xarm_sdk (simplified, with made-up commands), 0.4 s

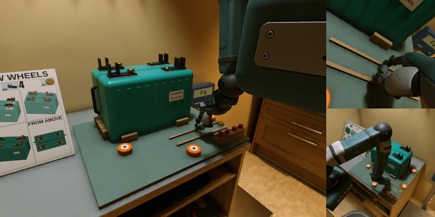R 389 -166 37, -11 6 -99, 87 -48 -13, 0, tips 33 78 94, 29 110 121, 6 41 64. Base. Camera 57 334 399, 69 -60 -41, -65 -76 1
arm.set_servo_cartesian([389.1, -166.0, 37.4, -172.7, 0.0, 60.9])
arm.set_gripper_position(0)
arm.move_thumb(33.1, 78.2, 94.1)
arm.move_index(28.7, 109.8, 121.1)
arm.move_middle(5.6, 40.6, 64.3)
base.move(0.0, 0.0, 0.0)

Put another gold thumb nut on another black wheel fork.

arm.set_servo_cartesian([400.7, -142.4, 37.1, -172.7, 0.1, 64.8])
arm.move_thumb(33.3, 78.4, 94.2)
arm.move_index(28.8, 109.9, 121.1)
arm.move_middle(5.5, 40.2, 64.4)
base.move(-0.1, 0.0, 0.0)
